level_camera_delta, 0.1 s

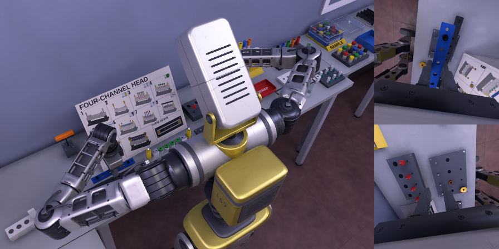R 180 1043 1047, 0 100 0, 56 0 -83, 27. L -232 1063 682, 0 100 0, -56 0 83, 21. Base. Camera 1216, 2 76 65, 100 -3 0

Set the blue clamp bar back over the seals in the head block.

R504500504500500500500 L527480523500500500479 B500500500
